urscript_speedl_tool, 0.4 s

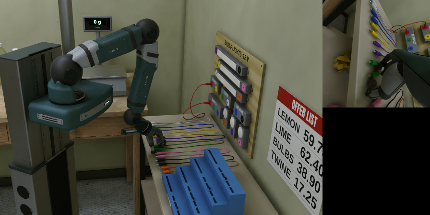R 14 855 1436, 34 91 -22, 53 0 85, 20, tips 17 23 106, 17 71 108, 6 44 74. Base. Camera 854, 1 41 91, 100 -2 0

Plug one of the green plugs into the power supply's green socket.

speedl(in_tool([0.000, 0.000, 0.000, 0.00, 0.00, 0.00]), a=5)
rq_move(227)
set_thumb([0.001, 0.006, 0.000])
set_index([0.002, -0.016, 0.000])
set_middle([0.000, 0.000, 0.000])
set_base([0.000, 0.000, 0.000])
